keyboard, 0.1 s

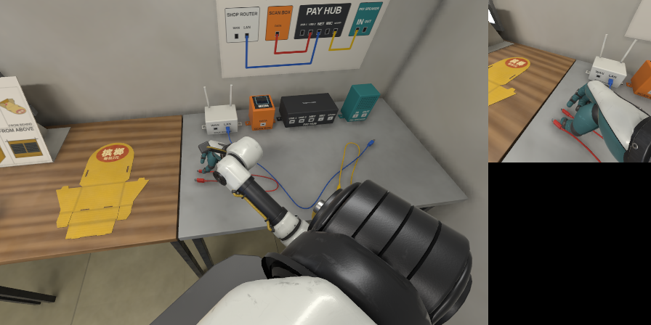R -130 588 440, -51 85 -10, -24 -3 97, 14, tips 15 27 124, 15 67 125, 6 44 74, -10 40 66, -21 39 59. Base. Head -43 52. Camera 662, 1 79 61, 100 -1 0

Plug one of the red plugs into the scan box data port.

> a1 f4 w3
